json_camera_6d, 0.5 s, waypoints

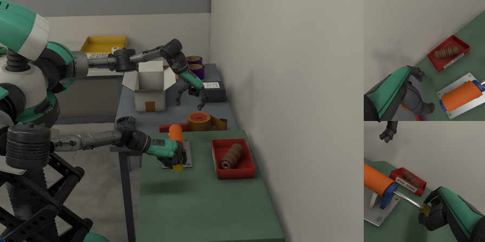R -21 144 1290, 34 75 57, 94 -33 -12, 14, tips 14 31 123, 14 75 124, 6 45 62, -10 43 56, -22 41 51. L 28 -62 1448, -19 86 47, -98 -15 -14, 67, tips 15 -6 124, 24 -88 125, 6 -88 125, -10 -40 66, -21 -39 60. Camera 819, -1 -88 -48
{"right": {"position": [-0.021, 0.144, 1.290], "rotation": [-0.095, -0.571, 0.815, 0.936, -0.331, -0.123], "gripper": 0.014, "thumb": [0.014, 0.031, 0.123], "index": [0.014, 0.075, 0.124], "middle": [0.006, 0.045, 0.062], "ring": [-0.010, 0.043, 0.056], "little": [-0.022, 0.041, 0.051]}, "left": {"position": [0.028, -0.062, 1.448], "rotation": [0.051, 0.486, -0.873, -0.980, -0.145, -0.138], "gripper": 0.067, "thumb": [0.015, -0.006, 0.124], "index": [0.024, -0.088, 0.125], "middle": [0.006, -0.088, 0.125], "ring": [-0.010, -0.040, 0.066], "little": [-0.021, -0.039, 0.060]}}

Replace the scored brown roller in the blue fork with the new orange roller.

{"right": {"position": [-0.022, 0.164, 1.256], "rotation": [-0.085, -0.554, 0.828, 0.935, -0.331, -0.125], "gripper": 0.013, "thumb": [0.015, 0.031, 0.123], "index": [0.014, 0.071, 0.124], "middle": [0.006, 0.045, 0.062], "ring": [-0.010, 0.043, 0.057], "little": [-0.021, 0.041, 0.051]}, "left": {"position": [0.028, -0.062, 1.447], "rotation": [0.050, 0.486, -0.872, -0.980, -0.146, -0.137], "gripper": 0.067, "thumb": [0.015, -0.005, 0.124], "index": [0.024, -0.088, 0.125], "middle": [0.006, -0.088, 0.125], "ring": [-0.010, -0.040, 0.066], "little": [-0.021, -0.039, 0.060]}}
